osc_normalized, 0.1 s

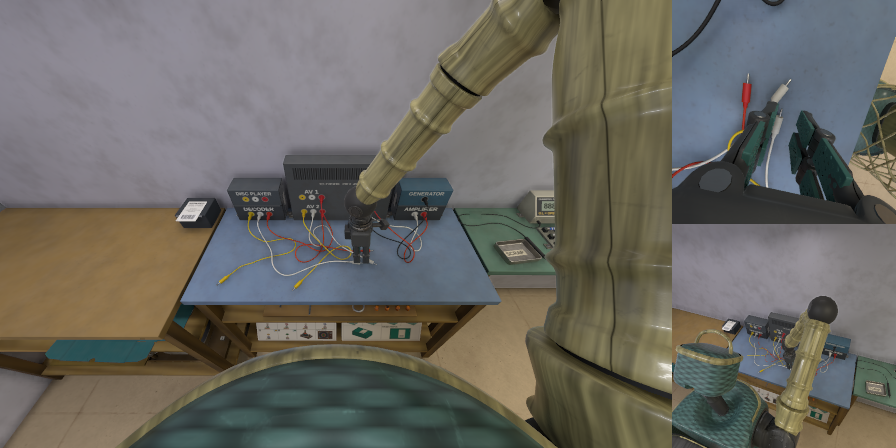R 583 -87 65, -1 -10 -100, -99 11 0, 26. Base. Head 0 46. Camera 131 0 679, 70 0 -72, 0 -100 0

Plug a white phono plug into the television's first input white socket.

[0.007, 0.023, -0.045, -0.083, 0.014, 0.012, 0.64, 0.000, 0.000, 0.000, 0.000, 0.000]
